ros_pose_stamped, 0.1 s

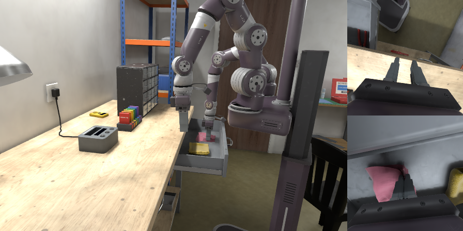R 351 -238 23, -1 0 -100, -34 94 0, 5. L 237 366 285, -8 -3 -100, -38 92 0, 32. Base. Camera -126 1128 562, 46 -85 -27, -88 -48 4
right_pose: {position: {x: 0.3510, y: -0.2376, z: 0.0229}, orientation: {x: 0.170, y: -0.985, z: 0.002, w: 0.004}}
right_gripper: {position: 0.0053}
left_pose: {position: {x: 0.2368, y: 0.3659, z: 0.2851}, orientation: {x: 0.195, y: -0.980, z: 0.007, w: 0.040}}
left_gripper: {position: 0.0319}
base: {forward: 0.0000, left: 0.0000, turn_left: 0.000}

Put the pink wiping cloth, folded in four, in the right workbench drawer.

right_pose: {position: {x: 0.3433, y: -0.2472, z: 0.0210}, orientation: {x: 0.171, y: -0.985, z: 0.002, w: 0.005}}
right_gripper: {position: 0.0066}
left_pose: {position: {x: 0.2368, y: 0.3659, z: 0.2849}, orientation: {x: 0.195, y: -0.980, z: 0.007, w: 0.040}}
